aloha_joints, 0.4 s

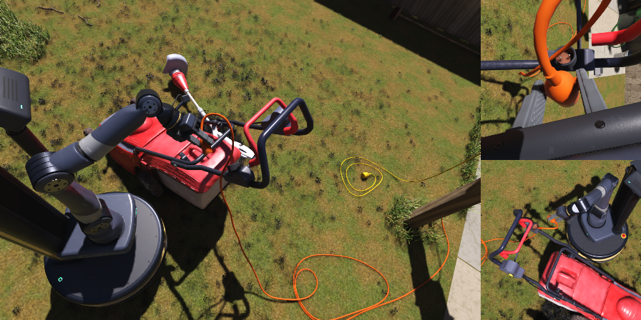R joints -28 5 58 148 -79 -46, 502 103 988, 73 -21 -65, 60 -25 76, 39. Torso joints 88. Camera 449 -402 1715, 19 50 -84, 98 -13 14
[-0.488, 0.088, 1.016, 2.576, -1.371, -0.808, 0.35, 0.088]

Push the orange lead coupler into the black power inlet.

[-0.489, 0.086, 1.019, 2.574, -1.366, -0.806, 0.26, 0.088]
